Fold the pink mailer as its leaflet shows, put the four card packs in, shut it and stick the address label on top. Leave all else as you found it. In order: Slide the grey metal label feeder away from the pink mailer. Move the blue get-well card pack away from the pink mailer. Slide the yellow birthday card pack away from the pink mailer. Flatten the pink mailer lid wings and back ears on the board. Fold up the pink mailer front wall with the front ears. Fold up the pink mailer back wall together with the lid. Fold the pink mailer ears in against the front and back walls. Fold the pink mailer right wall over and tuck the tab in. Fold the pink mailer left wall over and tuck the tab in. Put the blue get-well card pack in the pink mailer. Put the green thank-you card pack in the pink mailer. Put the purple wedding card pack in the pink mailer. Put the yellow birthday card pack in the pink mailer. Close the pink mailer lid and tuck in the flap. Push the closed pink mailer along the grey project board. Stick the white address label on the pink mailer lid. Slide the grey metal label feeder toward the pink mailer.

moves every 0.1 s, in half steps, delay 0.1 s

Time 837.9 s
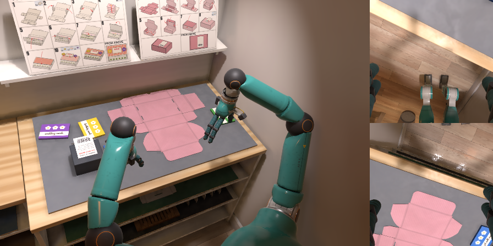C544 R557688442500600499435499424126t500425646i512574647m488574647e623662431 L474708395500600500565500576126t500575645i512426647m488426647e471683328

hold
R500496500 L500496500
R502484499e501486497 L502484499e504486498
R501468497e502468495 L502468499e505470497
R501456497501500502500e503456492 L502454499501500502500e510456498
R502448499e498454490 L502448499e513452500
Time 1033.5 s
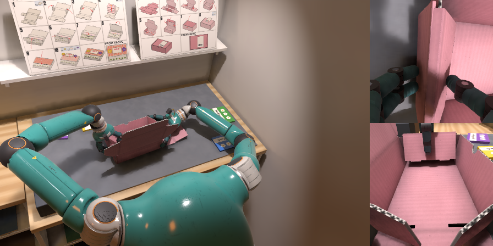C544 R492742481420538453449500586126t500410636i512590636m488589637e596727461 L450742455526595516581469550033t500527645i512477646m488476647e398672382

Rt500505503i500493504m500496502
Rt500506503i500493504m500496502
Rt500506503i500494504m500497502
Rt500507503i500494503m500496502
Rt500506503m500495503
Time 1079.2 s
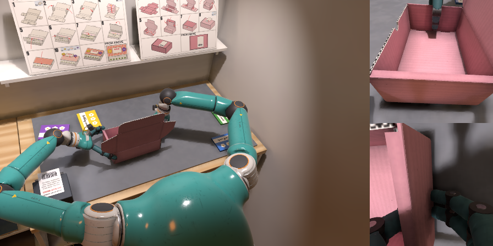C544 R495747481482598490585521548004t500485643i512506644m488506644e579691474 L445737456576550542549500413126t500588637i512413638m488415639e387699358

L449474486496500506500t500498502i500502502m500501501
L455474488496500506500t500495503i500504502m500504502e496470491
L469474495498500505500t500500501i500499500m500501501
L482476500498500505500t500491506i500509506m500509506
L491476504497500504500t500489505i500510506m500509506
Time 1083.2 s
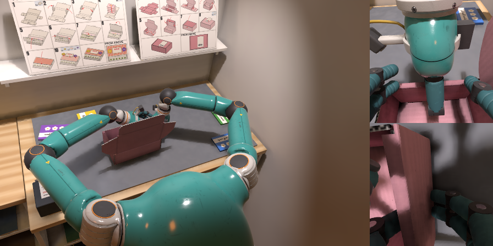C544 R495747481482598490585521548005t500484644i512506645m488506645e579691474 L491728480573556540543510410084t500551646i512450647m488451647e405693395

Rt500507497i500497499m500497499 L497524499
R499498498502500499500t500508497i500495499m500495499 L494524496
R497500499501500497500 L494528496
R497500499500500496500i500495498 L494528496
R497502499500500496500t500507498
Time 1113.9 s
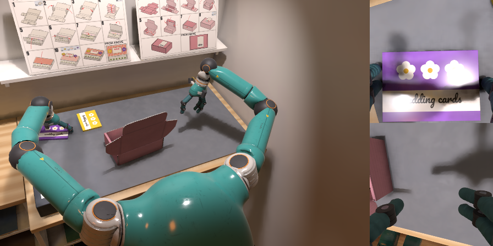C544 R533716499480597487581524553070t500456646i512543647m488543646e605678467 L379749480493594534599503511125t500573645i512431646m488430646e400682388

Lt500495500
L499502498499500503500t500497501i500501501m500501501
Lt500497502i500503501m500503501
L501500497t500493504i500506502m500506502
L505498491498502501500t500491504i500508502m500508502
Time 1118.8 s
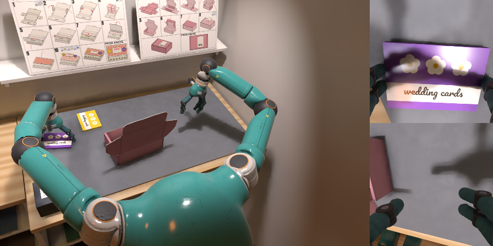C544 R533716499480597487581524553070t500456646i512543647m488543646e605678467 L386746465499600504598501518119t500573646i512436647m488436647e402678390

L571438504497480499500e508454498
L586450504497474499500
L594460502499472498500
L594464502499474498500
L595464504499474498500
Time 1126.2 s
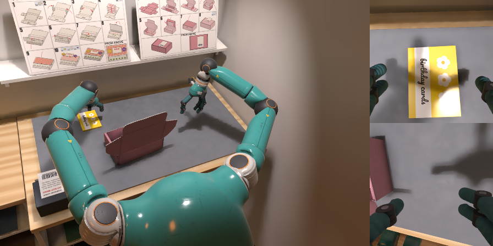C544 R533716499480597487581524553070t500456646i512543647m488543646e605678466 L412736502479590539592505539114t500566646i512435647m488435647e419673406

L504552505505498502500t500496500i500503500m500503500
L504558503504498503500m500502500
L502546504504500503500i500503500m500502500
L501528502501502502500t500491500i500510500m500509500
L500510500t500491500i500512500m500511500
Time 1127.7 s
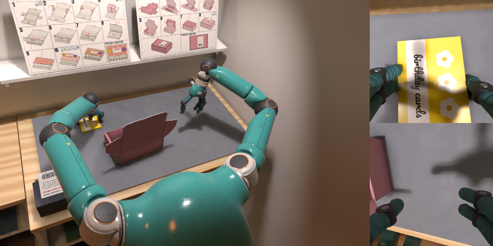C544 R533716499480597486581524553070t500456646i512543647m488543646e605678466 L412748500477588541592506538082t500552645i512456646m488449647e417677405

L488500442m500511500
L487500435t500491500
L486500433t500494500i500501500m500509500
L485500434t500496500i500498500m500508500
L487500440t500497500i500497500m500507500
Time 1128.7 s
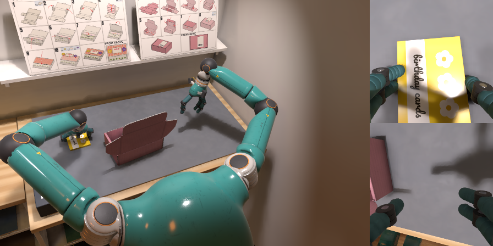C544 R533716499480597487581524553070t500456646i512543647m488543646e605678466 L406748472477588541592506538081t500552645i512459646m488449646e399667382

Lt500502500i500499500m500498500
L500498500t500501500i500499500m500499500
L500494500497498499500t500501500i500498500m500498500
L500490500494500496500t500506500i500491500m500493500
L499482503488506493500t500512500i500480500m500487500
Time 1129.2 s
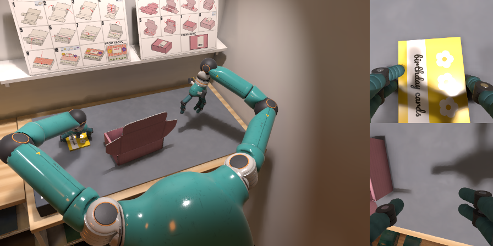C544 R533716499480597487581524553070t500456646i512543647m488543646e605678466 L406747472477589540592506539084t500554645i512458647m488447647e399667382

L497476504481514491500t500500501i500491500m500499500
L499482503476534496500t500504500i500488500m500495500
L500490500478552499500t500510500i500486500m500489500
L499498498479560503500t500516499i500481499m500479496
L498498501482562504500t500519496i500478495m500479494
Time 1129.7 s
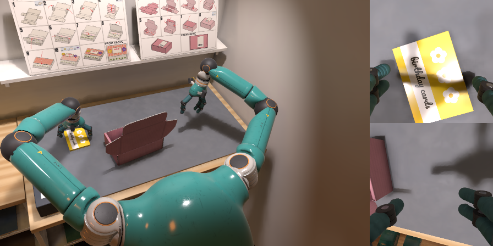C544 R533716499480597487581524553070t500456646i512543647m488543646e605678466 L406743472490596528599508510114t500566646i512436647m488433647e400667384

L500500500484562503500m500489496
L500502500484562503500t500510496m500495498
L500502500484562503500t500506497
L500502500484562503500t500503499
L501502502485564505500e519508526
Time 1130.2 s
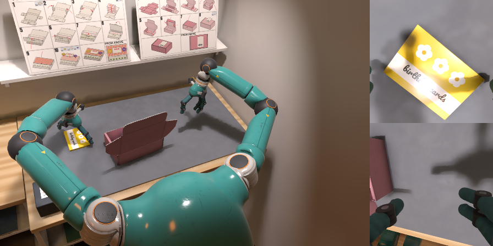C544 R533716499480597487581524553070t500456646i512543647m488543646e605678466 L406744471499599515588508453126t500583641i512419642m488418642e402672388

L501504502485564505500t500499500
L500502500483562506500
L500502500484558503500
L500502500490536502500
L500502500496514502500
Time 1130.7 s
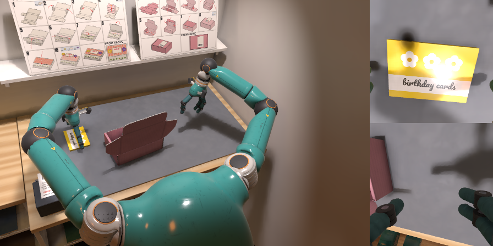C544 R533716499480597487581524553070t500456646i512543647m488543646e605678466 L406744471500600501549501413126t500583641i512418642m488418642e408675396

hold
hold
L499520503500496500500t500497502i500503502m500503502
L500536504t500498501
L499530503500498500500t500498501i500504502m500504502
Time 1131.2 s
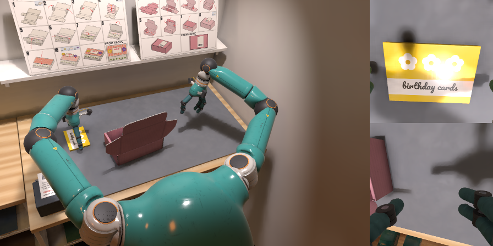C544 R533716499480597487581524553070t500456646i512543647m488543646e605678466 L406747472499600500548501412126t500582641i512419643m488419643e409676397

Lt500491504i500511503m500511503
Lt500490504i500513503m500514503
L500500500t500491503i500510502m500510502
Lt500494501i500507501m500507501
Lt500498500i500501500m500501500
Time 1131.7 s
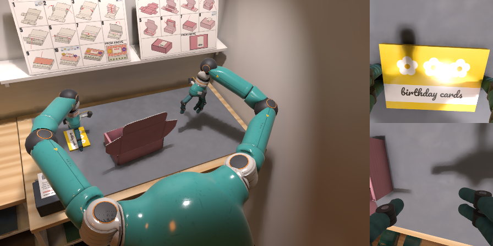C544 R533716499480597487581524553070t500456646i512543647m488543646e605678466 L406749472499600501548501413123t500572645i512432646m488432646e409678398

Lt500502500i500504501m500505501
Lt500496502i500508502m500509502
Lt500491504i500511503m500512503
Lm500509502
Lt500485505i500513501m500512501
Li500512501m500512501
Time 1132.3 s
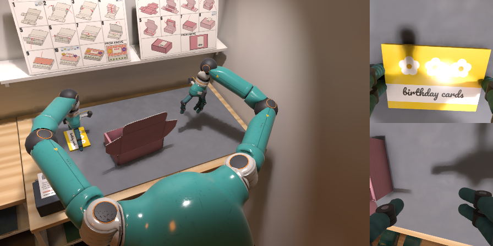C544 R533716499480597487581524553070t500456646i512543647m488543646e605678466 L406749472499600501548501413120t500573646i512435647m488436647e409678398

hold
L500500500t500485505
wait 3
L500496500503498501500
L502468499503494501500
L504438500500488500500
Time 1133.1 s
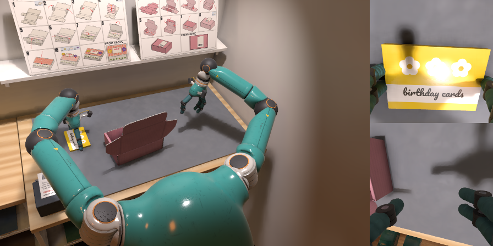C544 R533716499480597487581524553070t500456646i512543647m488543646e605678466 L406749472499600501549501413119t500573646i512436647m488436647e409678398

L511436499500474500500
L517454499500460500500
Re501500502 L519468498500452500500e506472499
L518476500500450500500
L520480500500450500500
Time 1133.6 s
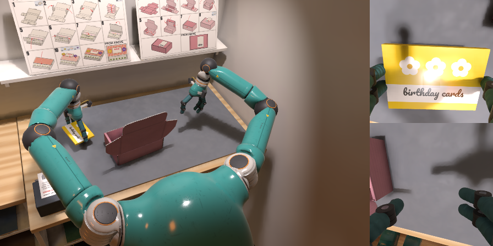C544 R533716499480597487581524553070t500456646i512543647m488543646e605678466 L409736471499600501571501430119t500573646i512436647m488436647e409670397

L520482500500450500500
L519482498500450500500
L519482498499452498500
L522484499499452498500
L522484499500450500500
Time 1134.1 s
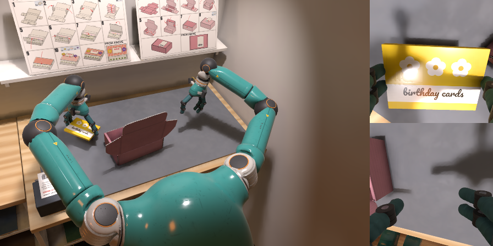C544 R533716499480597487581524553070t500456646i512543647m488543646e605678466 L414731471499600500595501469119t500573646i512436647m488436647e411666396

L522484499500450500500
L523484498500450500500
L528484498500450500500e509480500
L532482498500452500500e513472500
L539484499500452500500e515476504
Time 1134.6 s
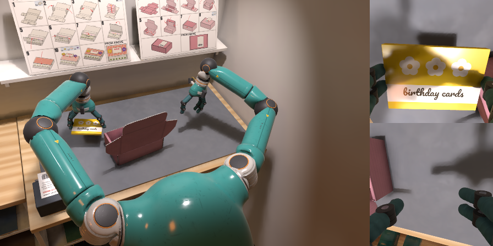C544 R533716499480597487581524553070t500456646i512543647m488543646e605678466 L421727471500600500599500516119t500573646i512436647m488436647e412662396

L546488498500452500500
L563490497500460500500
L580490496500470500500
L593496496500482500500
L601502494
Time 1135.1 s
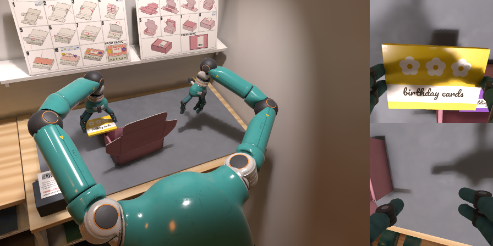C544 R533716499480597486581524553070t500456646i512543647m488543646e605677466 L436723470499600500586500552119t500573646i512436647m488436647e417656398

L604504495t500486504m500512502
L604502495
L604502495e549486525
L595504495
L560502496
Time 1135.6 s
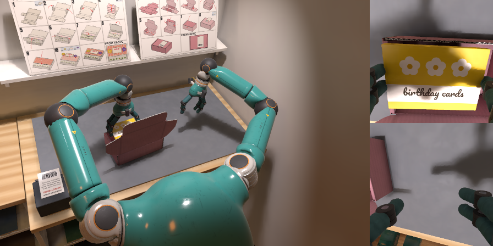C544 R533716499480597487581524553070t500456646i512543647m488543646e605677466 L464724468499600500584501554119t500573646i512436647m488436647e428653404

hold
L500500500
hold
hold
hold
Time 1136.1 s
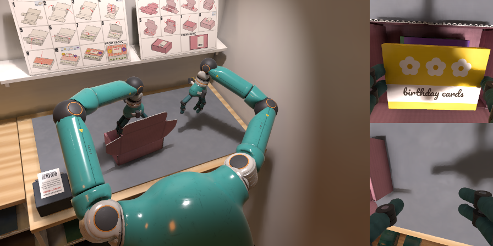C544 R533716499480597487581524553070t500456646i512543647m488543646e605677466 L471724468499600500584500554119t500573646i512436647m488436647e432652406

L498500501
hold
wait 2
L503540501
L504578503
L504580503
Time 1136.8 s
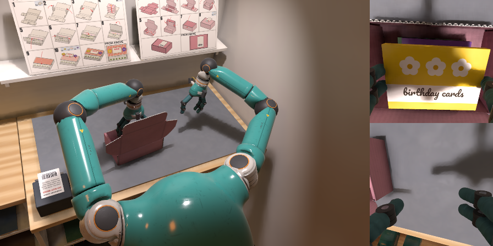C544 R533716499480597487581524553070t500456646i512543647m488543646e605677466 L472730468499600500584501554119t500573646i512436647m488436647e431654407

L504554503t500490503i500508502m500509502
L502528499t500497501i500503501m500503501
L499510498t500501500i500499500m500499500
Lt500502499i500498500m500498500
Lt500503499i500497500m500497500
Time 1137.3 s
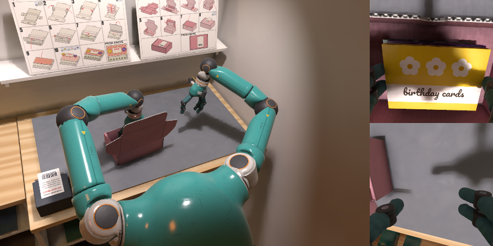C544 R533716499480597487581524553070t500456646i512543647m488543646e605677466 L472740468499600500584500554122t500575646i512435647m488435647e431660410

Lt500504498i500496500m500496500
Lt500507496i500489498m500489498
Lt500504498
Lt500500499m500493499
Lt500497501
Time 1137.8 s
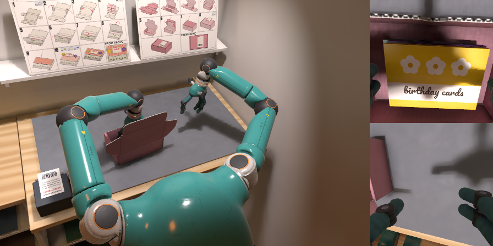C544 R533716499480597487581524553070t500456646i512543647m488543646e605677466 L472740468500600500584500554126t500581643i512424645m488425645e431660410

Li500499500
Lt500499501
hold
hold
hold
hold
Lt500502499i500498499m500498499
hold
hold
Lm500499499
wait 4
L500494500
L499470503
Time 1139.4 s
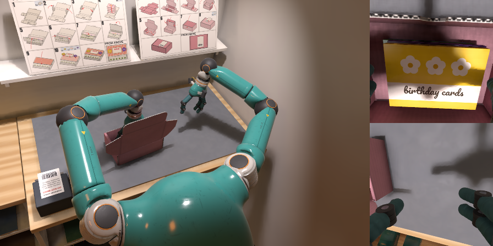C544 R533716499480597487581524553070t500456646i512543647m488543646e605677466 L472740468500600500584500554126t500580643i512421644m488421644e431660410

L495444503t500493503i500505503m500503502
L480430494t500485503i500513503m500511503e489460476
L463432482t500486502i500513502
L448454469t500492500i500511500m500510501
L437480461t500499499i500504499m500506500
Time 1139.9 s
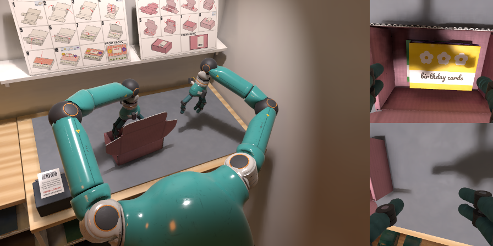C544 R533716499480597487581524553070t500456646i512543647m488543646e605677466 L466725466500600501584500554117t500567646i512433647m488431647e429653405

L434490458i500503500m500505500
L434492458t500500501i500501500
L433494456t500498500e452492450
L433494456t500499501i500503501m500502501e451494443
L431492453501500497500t500494501i500507501m500506501e450494435
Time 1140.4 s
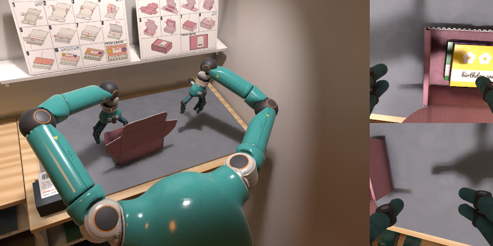C544 R533716499480597486581524553070t500456646i512543647m488543646e605677466 L448723455500600500584500554112t500566646i512437646m488436647e414650392

L433490447504500494500t500494500i500508500m500507500
L441488446505500491500t500489499i500511499m500510499
L450488450505500491500t500491499i500510499m500510499
L459490455505500491500t500492500i500511500m500511500
L465490459505500491500t500494500i500506500m500505500
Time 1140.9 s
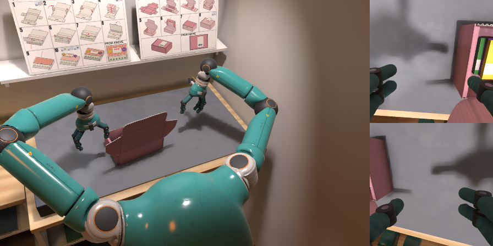C544 R533716499480597487581524553070t500456646i512543647m488543646e605677466 L433720441506600505584492554088t500555645i512450646m488448646e401650373

L468490460505500491500t500494500i500506500m500505500
L467490458505500491500t500493500m500505500
L465492459506500490500t500502500m500503500
L465490459506500490500t500496500i500507500m500507500
L467490458505500491500i500501500m500502500
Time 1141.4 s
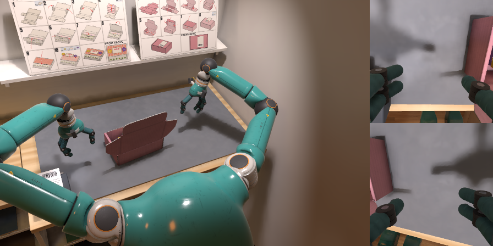C544 R533716499480597487581524553070t500456646i512543647m488543646e605677466 L424717430515598511583482553076t500549646i512457646m488456647e393654355

L471492461505500491500m500501500
L480496476i500500501m500501500
L492498493501500497500t500499500i500498500m500499500e501496488
Lt500499500
hold
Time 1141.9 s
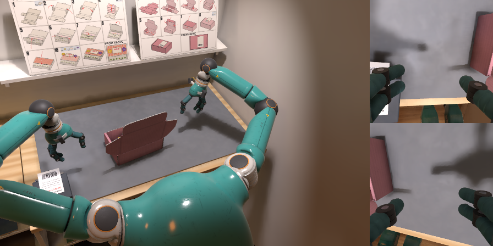C544 R533716499480597487581524553070t500456646i512543647m488543646e605677466 L419716424520597514582476552070t500545646i512458647m488458647e391657343

R498498496501496502500t500504500i500496500m500496500 L504496500503504501500t500496500i500504500m500504500
R492480479509478515500t500512500i500488500m500488500 L522480499517522503500t500488500i500512500m500512500
R487460462520458528500m500488500 L541462498533542504500t500488500i500512500m500512500
R484452452523450535500t500504500i500498500m500498500 L551452496541550507500t500493500i500506500m500506500
R482452453523448535500t500505499i500496499m500496499 L552452498543552506500t500496499i500503499m500503499
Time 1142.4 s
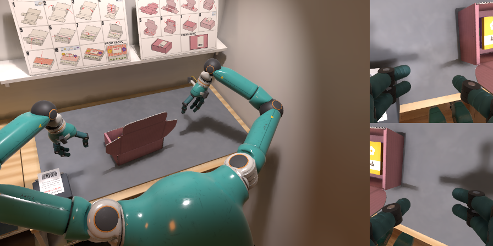C544 R531711493469595491565528571051t500465646i512533647m488533646e610676464 L425710424522594525591471530050t500534646i512467647m488467647e391657339

R481452454523448535500t500504500i500496500m500497500 L549454501543552506500t500497500i500503500m500503500
R481452454521446536500t500505499i500496500m500496500 L549454501543552506500t500496499
R481454456521446536500t500508498i500493499m500493499 L550452499543552506500t500492498i500506499m500506499
R481454456523448535500t500501500i500499500m500499500 L550452499543552506500t500498500i500501500m500501500
R481454456523448535500t500505499i500496499m500496499 L549454501543554506500t500494499i500504499m500505499
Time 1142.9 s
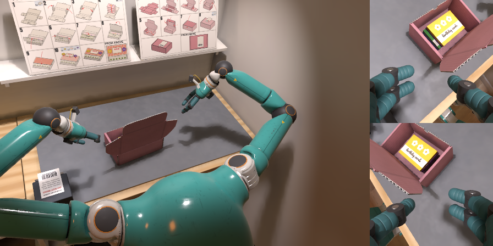C544 R525698481444582488513523596040t500472644i512528646m488529646e620674456 L439697424533581548594478473039t500528644i512472646m488472646e391659328

R481454456521448536500t500497501i500501501m500501501 L549456501542554505500t500503501i500499501m500499501
R480454457522448538500t500498501 L549454501542552505500
R480454457524446537500e502504499 L549454501543552506500t500504501
R480454457523446535500 L549454501541554507500
R479456459521452534500 L546458503538550506500m500499500
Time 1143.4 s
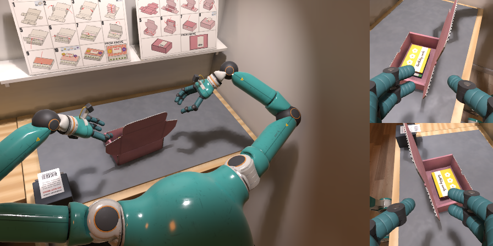C544 R519685468428564472461497592042t500470645i512529647m488529647e624674453 L453684425555563555569503427041t500530645i512471647m488472647e391660325

R488474475512470521500 L528474502526530503500
hold
R499498498501498502500 L502498499502502499500
hold
hold
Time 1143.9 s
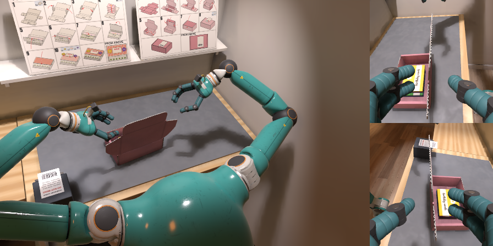C544 R517680463426557463446484583042t500470646i512529647m488529647e622677456 L458679425564556553554517417042t500530645i512471647m488471647e391660326

R474522483t500503500i500497500m500497500 L523522520t500497500i500503500m500503500e500488524
R450540468t500505499i500496499m500496499 L544542537t500495499i500504499m500504499
R451540470t500503500i500496500m500497500 L542540538t500497500i500503500m500503500
R464528479t500505500i500495500m500495500 L531530528t500496500i500505500m500505500
R473520484t500504500i500495500 L525520519t500496500m500504500
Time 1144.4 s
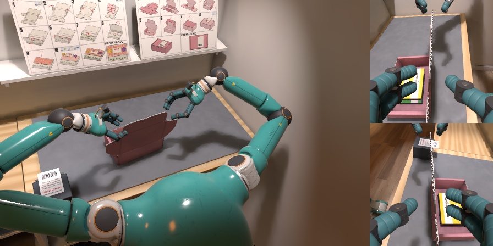C544 R508687458426557463446484583035t500474645i512525646m488526646e618680459 L465686432564557552554516417035t500526645i512474646m488474646e391657335

R479516488t500505500i500495500m500495500 L520516515t500496500i500505500m500505500
R486510493t500505500i500495500m500495500 L511510510t500496500i500505500m500505500
Rt500504500i500495500m500495500e496496502 Lt500496500i500505500m500505500
R499502498t500504500i500495500m500495500 L500502500t500496500i500505500m500505500
Rt500504500i500495500m500495500 Lt500496500i500505500m500505500
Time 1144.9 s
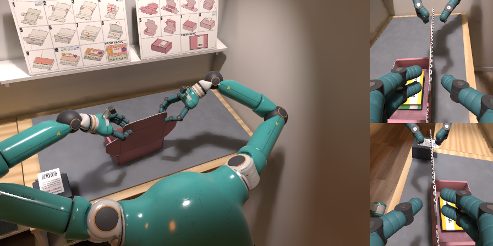C544 R504690456426557463446484583022t500480645i512518647m488519646e616682461 L469689434564556553554516417023t500521645i512481647m488481647e391656340

Rt500504500i500495500m500495500 Lt500496500i500505500m500505500
Rt500504500i500495500m500495500 Lt500496500i500505500m500505500
Rt500504500i500495500m500495500 Lt500496500i500505500m500505500
Rt500504500i500495500m500495500 Lt500496500i500505500m500505500
R499502503494498496500t500504500i500495500m500495500 L499502503495500498500t500496500i500505500m500505500
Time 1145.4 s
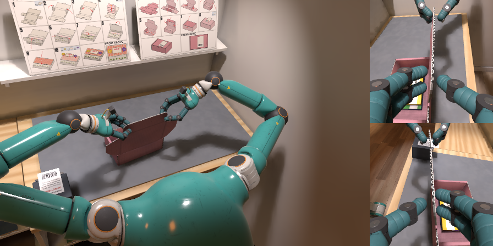C544 R504690456426557463446484583009t500486645i512512647m488513647e616682461 L469689434564556553554516417010t500515645i512488647m488488647e391656340

R496506506490498494500t500504500i500494500m500495500 L497506504490500494500t500496500i500505500m500505500
R494508507487500491500t500504500i500494500m500495500 L496508506487500491500t500496500i500505500m500505500
R496508506484500490500t500504500m500497500 L494506507484500490500t500500501i500503500m500503500
R496506506478500491500t500503499i500497499m500497499 L495504509482500484500t500494497i500505497m500505497
R495508509473500490500t500511494i500491495m500490495 L494504510481500478500t500485492i500510494m500511494
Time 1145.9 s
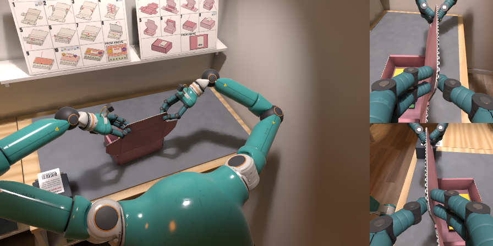C544 R504691457430557456445497584000t500490646i512506647m488509647e612683463 L468690435568557546555503416002t500512646i512494647m488493647e391656343

R494510510469500490500t500519489i500485491m500483491 L494506510482500475500t500477487i500515491m500516491
R495512509468502493500t500522488i500483491m500481491 L493508508481498474500t500479488i500512493m500515492
R497514508468502493500t500521488 L493510508481498474500t500479489m500515493e495512509
R497516508468502493500i500485492 L493512508481498474500i500512495e495512509
R497518508467504491500m500483492 L491514509481496474500
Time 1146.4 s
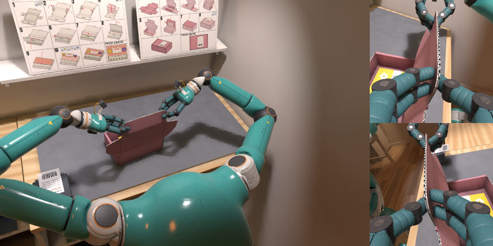C544 R502691459433547442447524581000t500491645i512504646m488507646e607688466 L467691437580547538553476419000t500510644i512497644m488494645e390660347

R497520508467506491500 L493516508481494474500
R497520508467506491500 L493516508481494474500
R497518508468506493500 L493514508482494475500i500513493m500512495
R498516505480504496500i500483491m500486493 L494510505488496484500
hold
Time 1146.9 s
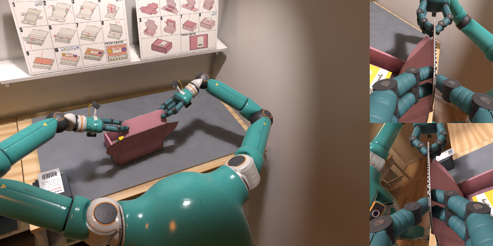C544 R502693461433533434453549573000t500491645i512506646m488505645e605693467 L466693439587534535548451427000t500510645i512496646m488496645e389665349

hold
R498514505483504497500e502504499 L496508502491496486500i500515492m500511495
R495520509467508491500 L494514505481492474500
R494522510462510489500m500487495 L494516505477490469500
R495522509462510489500 L494516505477490469500
